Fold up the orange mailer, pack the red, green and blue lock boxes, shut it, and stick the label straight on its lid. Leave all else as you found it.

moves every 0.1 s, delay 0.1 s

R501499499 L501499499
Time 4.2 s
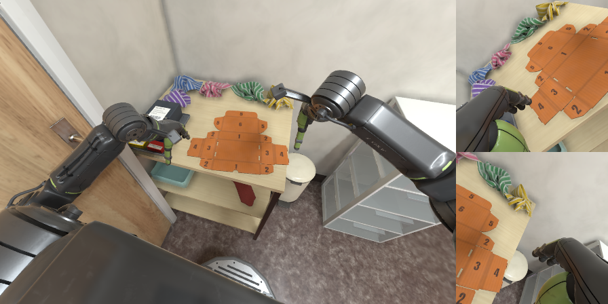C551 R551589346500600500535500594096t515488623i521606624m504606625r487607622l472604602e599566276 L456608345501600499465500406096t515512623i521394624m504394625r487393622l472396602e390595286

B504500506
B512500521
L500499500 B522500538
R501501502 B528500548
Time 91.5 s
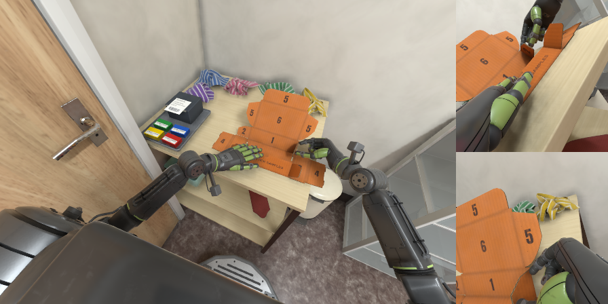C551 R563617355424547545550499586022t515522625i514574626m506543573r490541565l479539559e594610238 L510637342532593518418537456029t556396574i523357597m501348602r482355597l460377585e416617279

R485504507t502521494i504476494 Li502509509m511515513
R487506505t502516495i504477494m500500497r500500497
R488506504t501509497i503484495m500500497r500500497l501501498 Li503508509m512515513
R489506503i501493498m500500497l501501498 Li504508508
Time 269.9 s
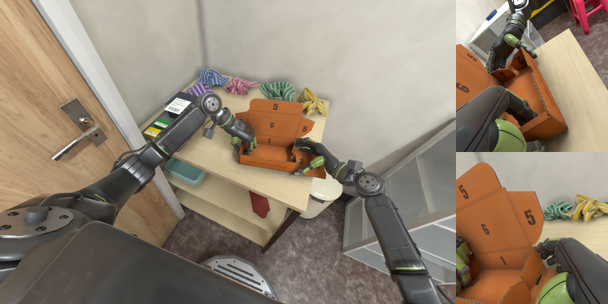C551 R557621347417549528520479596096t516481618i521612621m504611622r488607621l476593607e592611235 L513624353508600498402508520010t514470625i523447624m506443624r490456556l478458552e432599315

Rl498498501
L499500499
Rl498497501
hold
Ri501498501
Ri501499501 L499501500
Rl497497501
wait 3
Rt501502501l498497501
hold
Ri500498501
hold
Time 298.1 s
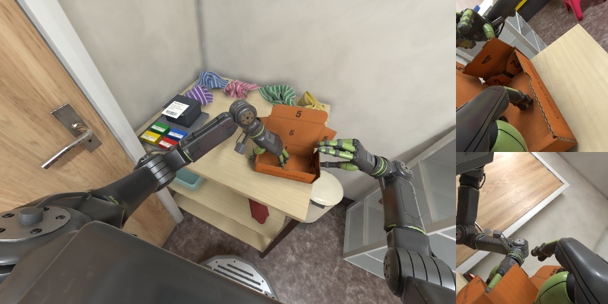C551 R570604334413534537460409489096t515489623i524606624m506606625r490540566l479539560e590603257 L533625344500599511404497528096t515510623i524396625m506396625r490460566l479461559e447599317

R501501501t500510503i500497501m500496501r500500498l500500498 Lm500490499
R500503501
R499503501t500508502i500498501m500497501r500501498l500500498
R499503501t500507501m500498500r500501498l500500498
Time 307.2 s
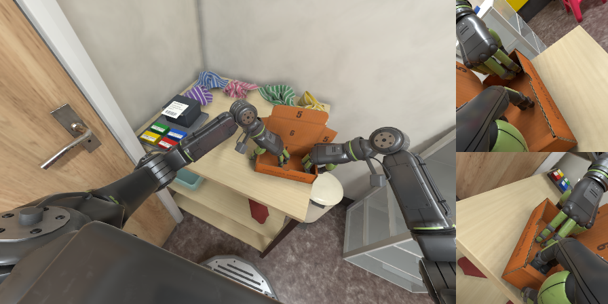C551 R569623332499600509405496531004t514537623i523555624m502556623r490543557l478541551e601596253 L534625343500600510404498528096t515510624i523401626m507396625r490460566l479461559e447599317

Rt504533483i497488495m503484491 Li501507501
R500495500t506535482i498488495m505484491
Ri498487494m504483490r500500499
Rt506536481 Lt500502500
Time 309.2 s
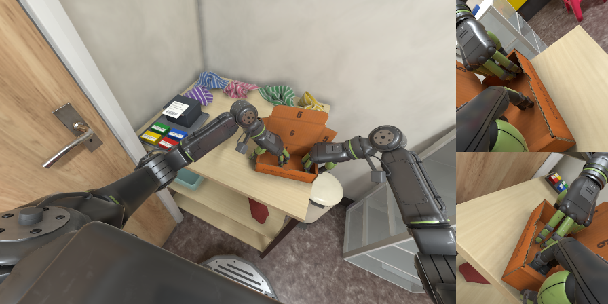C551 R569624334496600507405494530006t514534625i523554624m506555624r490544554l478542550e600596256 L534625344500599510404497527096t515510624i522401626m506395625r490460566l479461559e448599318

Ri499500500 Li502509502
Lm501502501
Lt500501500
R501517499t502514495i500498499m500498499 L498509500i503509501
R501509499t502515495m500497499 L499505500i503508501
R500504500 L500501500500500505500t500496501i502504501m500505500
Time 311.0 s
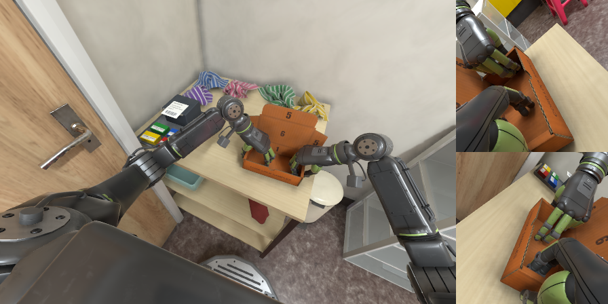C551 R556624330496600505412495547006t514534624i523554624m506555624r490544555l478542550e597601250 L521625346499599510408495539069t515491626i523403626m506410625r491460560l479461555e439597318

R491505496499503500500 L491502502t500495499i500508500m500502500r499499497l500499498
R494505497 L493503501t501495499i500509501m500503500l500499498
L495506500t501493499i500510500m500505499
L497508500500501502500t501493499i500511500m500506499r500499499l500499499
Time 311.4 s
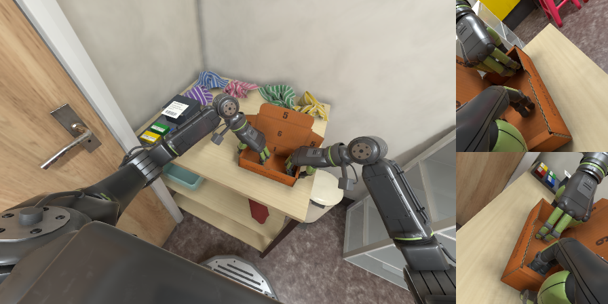C551 R553624330497600505414495550006t514534624i523554624m506555624r490544555l478542550e596601250 L518625347499599511409495541062t515487625i523406626m506413625r490459557l479460552e437597318

L497509500t501491498i500513500m500506499
Lt501489498i500514500m500506499r500499499l500499499
Li500515501m500505500r500499499
Lt500492499i500514500m500502500r500498499
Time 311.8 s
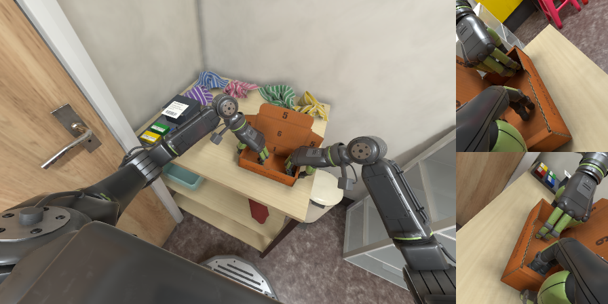C551 R553624330497600505414494550006t514534624i523554624m506555624r490544555l478542550e596602251 L518625348500600510409496542058t515487624i523406625m506421624r490458556l478458551e437597318

Rt504523491i499495498m499493496r500499502l501499501 Lt500496500i500512501m500498501
R500504499t506535483i498489495m499487493 Lt500498500m500497501r500500501l500500501
R500503500t503523491i499493497m499492496r500499501 Lt500499500i501509501m500497501r500501502l501501502
Rt500503500i500499500m500499500r500501500l500501499 Lt500499500m500498500r500501503l501501503
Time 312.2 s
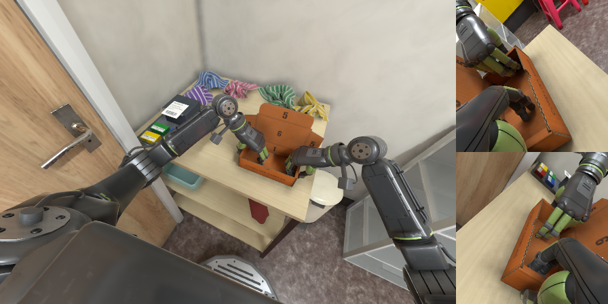C551 R553624330497600505413494550004t515535624i523554623m506555624r490543555l478541551e596601251 L518625348500600510409496542058t515488624i523409625m506420625r490457556l478458551e437597318

Rt500497500i500502500m500502500 Lt501500500m500498500r500501504l501501503
Rt500496500i500505500m500504500 Lr500501504l500501503
Rt500495500i500506500m500505500 Li500506500l500501503
Ri500503500 Lt500501500r500501502
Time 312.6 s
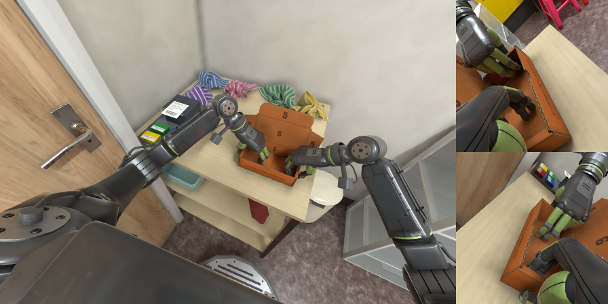C551 R553624330496600505414494550011t514531625i523557623m506558624r490544555l478542550e596601251 L519625348500600509409496542060t515489624i524409625m506418625r490459561l479460555e437597318

Rt500498500 Lr500500502
Ll500500501
R501500499t500497500i500505501m500505501r500497503l500498503 Lm500499500r500500502
R501495499i501507502m500506501r500496507 Li500506501l501500501
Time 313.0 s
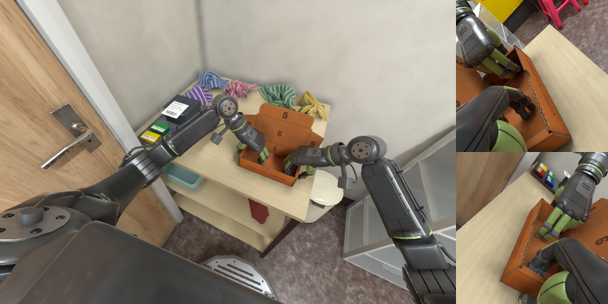C551 R553623330496600505414494550018t514528625i523560624m506562624r490543556l478542551e596601251 L519625348500600509409496542061t515490624i523409624m506417625r490459564l478460557e437597318

R500486499t501498500m500505501r500496507l500499504
R499474499i500504501r500499506l501498504 Lm500499500
R499468499501503500500t501496500i500506500m500505500l501499505 Lt500499500i500507501
R500469499503510499500t500496500m500505500r500500502l501499504 Lt500498500m500501500r500500499
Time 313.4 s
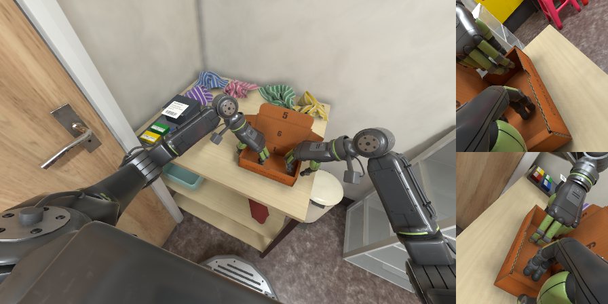C551 R553614330496600505415494552027t515525625i523568626m506567625r491540564l478539556e598598253 L519625347500600509409496542061t515490624i524410625m506416625r490459565l479460558e437597318

R499472500505516499500r500500502l500500502 Lt500496500i500508501m500502500r500500498l500500499
R499473501506517499500l500500502 Lt500495500m500503500r500500497l500500498
R499474501506517499500 Lt500497500m500501500
R498474502507518499500 Lt500498500i500507501
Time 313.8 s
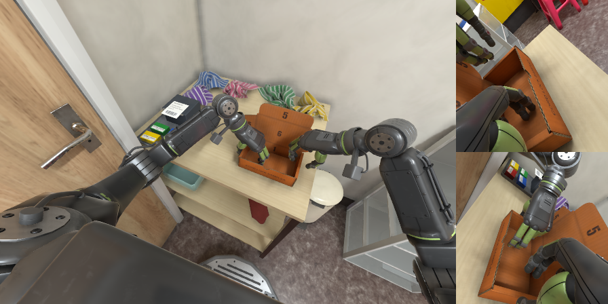C551 R553602331500599514430490571034t515522625i524571625m506571625r491540566l478539559e599597253 L519625348500600509409496542059t515488625i524410625m506419625r491459562l479460556e437597318

R497474503506518500500 Lt500499500m500499500
R497474504502518502500 Lr499500500
R498474505499518504500 Lt500499500i500506500r499500501l500500501
R497475507498518504500 Lt500500499
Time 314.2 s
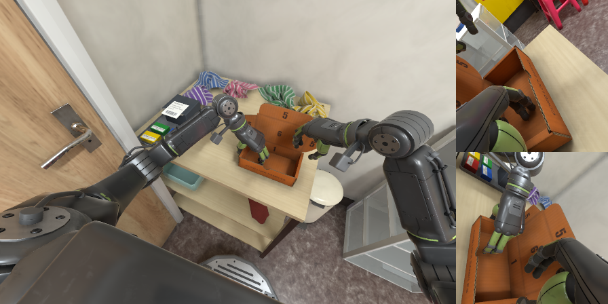C551 R552591333502598518452485587034t515522625i524571625m506571625r491540566l478539560e598595257 L519625348500600509409496542060t515489625i524410625m506418625r490460562l479460556e437597318

R496475508498518504500 Lr500500502
R495475509498518504500 Li500506501m500499500l500500501
R495476510499518504500 Lt500499500i500507501
R495476511499518504500 Lr500500501
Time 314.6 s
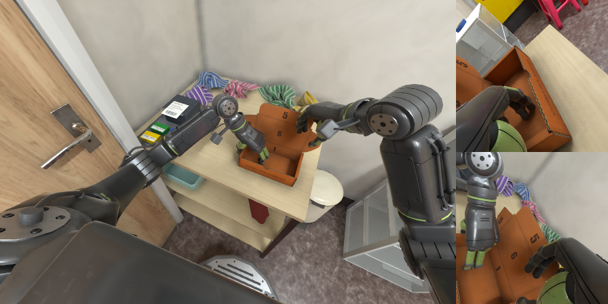C551 R551580337500599515479485597034t515522625i524571625m506571625r491540566l478539560e593590268 L519625348500600509409496542061t515489624i524409625m506417625r490460564l478460557e437597318

R495478512499518503500 Ll501500501
R494481516499519502500
R494486518500519500500e489478521
R495490517500519500500e498474516
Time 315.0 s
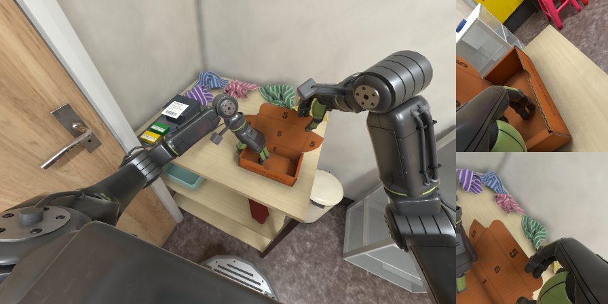C551 R549572343501599514508486599034t515522625i524571625m506571625r491540566l478539560e588582278 L519625347500600509409496542061t515489624i524409625m506417625r490460564l479461558e437597318

R497493515500518500500e501473513
R498496513500518500500e501474511
R499500511500518500500e500477509
R501509509500515500500e501485505
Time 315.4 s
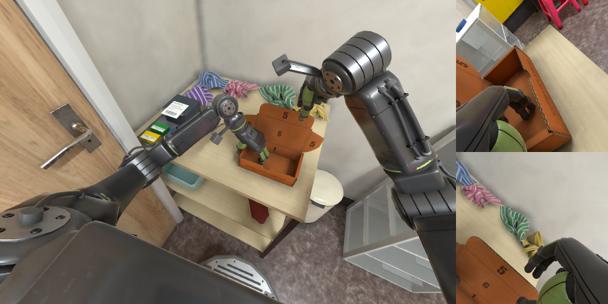C551 R548571349504599513535487593034t515522625i524571625m506571625r491540566l478539560e588570283 L519625347500600509409496542061t515489624i524409625m506417625r490460564l479461558e437597318

R502516506500511500500e504493500
R502520503e505500497 Lt500500501
R501517501e505506495
R500510500e502505497
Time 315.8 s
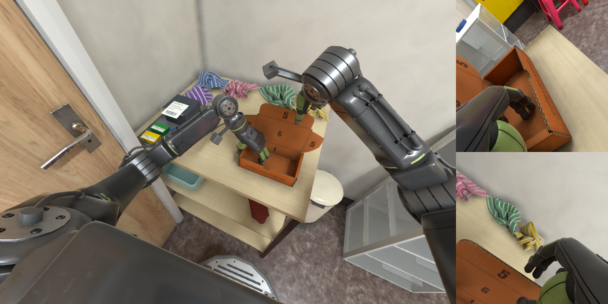C551 R549579351506599512544487589034t515522625i524571625m506571625r491540566l478539560e589569282 L519625347500600509409496542061t515489625i524410625m506417625r490460564l479461558e437597318

Lt500499500
Lt500495500i500509501m500502500r500500499l500500499
Rt500506500i500495500m500495500 Lt501491499i500511501m500504500r500500497l500500497
hold
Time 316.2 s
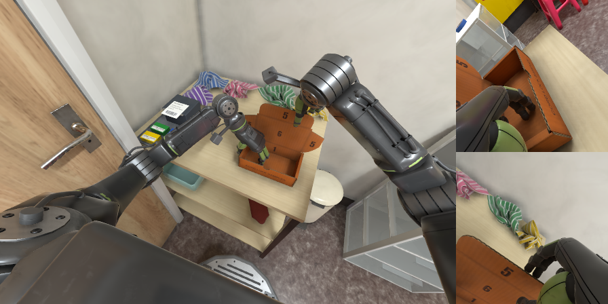C551 R549579352506599512544487589032t515523625i524570625m506570625r491540566l478539560e590570282 L519625347500600509409496542058t515488625i524409625m506419625r490460563l479460557e437597318

R500499499t500506500i500495500m500495500 Lt500495500i500509501m500501500r500500497
Rt500505500i500495500m500495500 Lt500497500m500499500r500500497l500499498
Rt500505500i500495500m500495500 Lt500499500i500509501r500499498
Rt500504500i500495500m500495500 Li500508500m500498500r500499500
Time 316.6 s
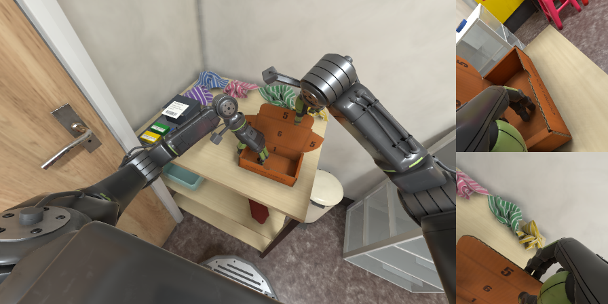C551 R549579351506599512543487589017t515531625i524563625m506563625r491540566l478539560e590570282 L519625347500600509409496542058t515488625i524409625m506420625r490459560l478460554e437597318

Rt500505500i500495500m500495500 Lt500499500r500499502l501500501
Rt500505500i500495500m500495500 Lt500499500r500500502l501501502
Rt500505500i500495500m500495500 Lt500500499i500507501r500500502l500501503
Rt500505500i500494500m500495500 Lr500501502
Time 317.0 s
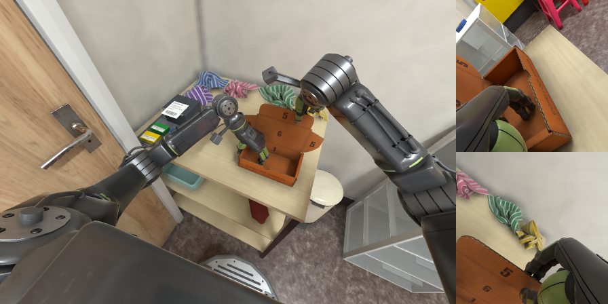C551 R549579351506599512543487589005t515537625i524557626m506557626r491540566l478539560e590570282 L519625347500600509409496542060t515489624i524409624m506418625r490459562l479460556e437597318

Rt500505500i500494500m500495500
Rt500505500i500495500m500495500 Lr500500501
Rt501512495i498494497m500495497r500500499l500500499 Lt500500501m500499500r500500501l501500501
Rt503527486i496488493m499489492r500500497l501500497
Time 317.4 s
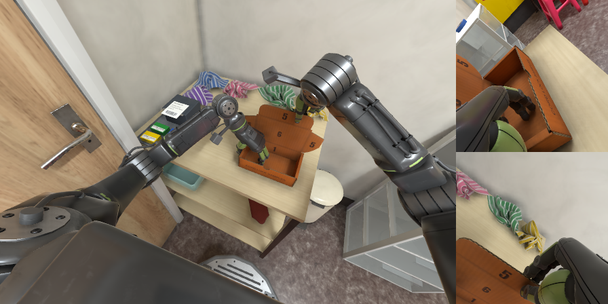C551 R549579351506599512543487589000t515539625i524553626m506553626r491540566l478539560e590570282 L519625347500600509409496542060t515489624i524409625m506418625r490460564l478461557e437597318

Rt505539476i495482489m498483488 Lt500501500m500498500r500500501
Rt505537478r500500497l501501497
Rt505535480i496481491r500500497 Lt500499500i500508501m500499500
Rl500500498 Lt500501500i500506500m500499500r500500502l500500502
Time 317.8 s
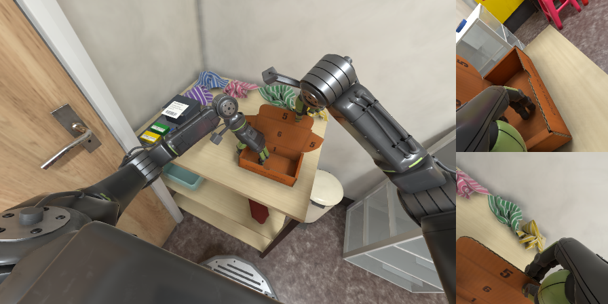C551 R549580351506599512543487589000t515542623i524553625m507553625r491540562l479540556e590570282 L519625347500600509409496542061t515490624i524410625m506416625r490460564l479461558e437597318

Rr499500497l500500498 Li500508500
Li500509500
Rr500501497l500501498 Li500510501
Li500511501
R500499499r500501498l500501498 L500499499500500500500i500512501
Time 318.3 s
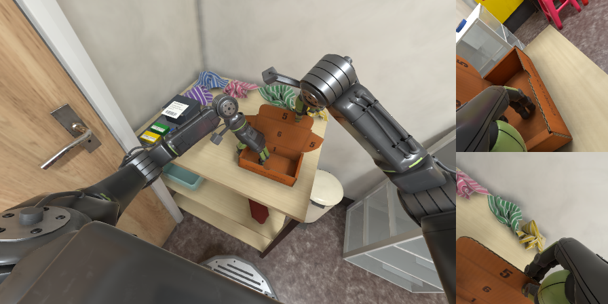C551 R549580351506599512543487589000t515542624i524553625m507553625r490541558l479541553e589570282 L519625347500600509409496542062t515490624i524410625m506416625r490460566l479461560e437597318

Li500513501
hold
Rr500501499l500501499 L499500499i500499500
Li500497500
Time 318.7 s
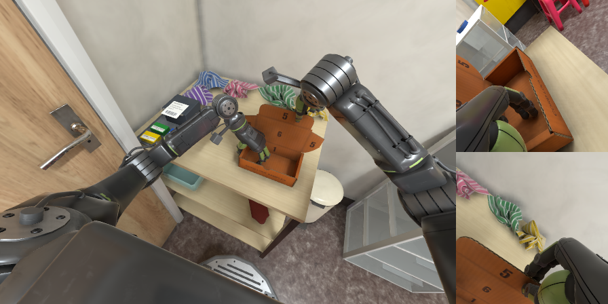C551 R549579351506599512543487589000t515542624i524553625m507553625r490542556l478542551e590570281 L519625347501600509409497542058t515491624i524421625m506416625r490460566l479461560e437597317

Li500496500
R499496499t505535480r499502499 L497503499502500503500i500496500
R499495499 L496505499502500504500i500495500
R500499499 L500499499500500500500
Li501496500
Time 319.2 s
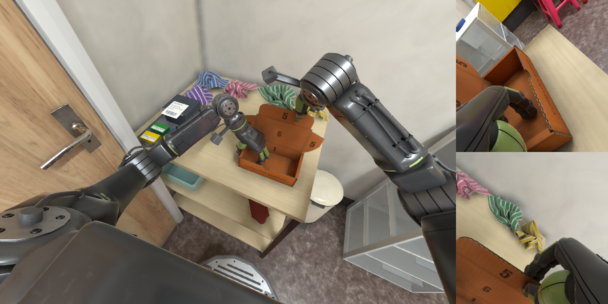C551 R548579351506599512543487589000t515542624i524553625m507553625r490543555l478542551e590570282 L518625347499599510409495542059t515491624i523418625m506416625r490460566l479461560e437597318

Li501497500
Li500499500
Li500500501
hold
R500497499 L499502499501500501500
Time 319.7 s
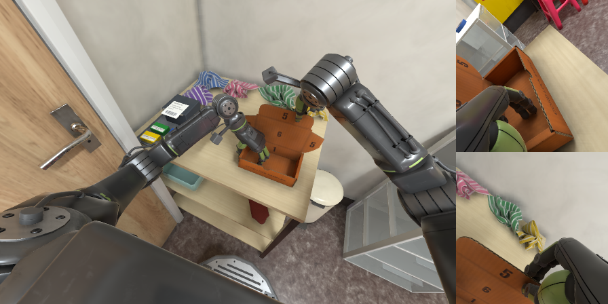C551 R549579351506599512543487589000t515542624i524553625m507553625r490543555l478542551e590570281 L519625347500600510409496542060t515491624i524415626m506416625r490460566l479461560e437597317

R500495499 L497506499501500503500i500500499
R500495499 L497508499501499503500
R500496499501500499500 L497508499
hold
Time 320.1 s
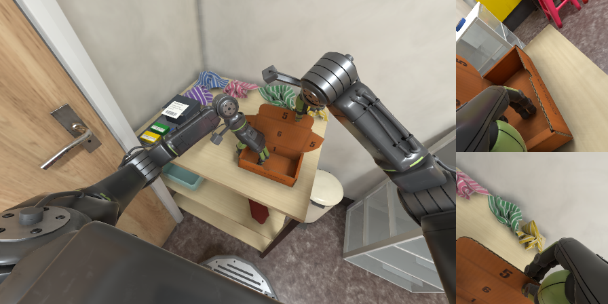C551 R548579351506599512543486589000t515542624i524553625m507553625r490543555l478542551e589570282 L518625347499599510409495541061t515491624i523414625m506416625r490460566l479461560e437597318

Li501502501
hold
R500497497505501498500 Li501503501
R499498495512501495500
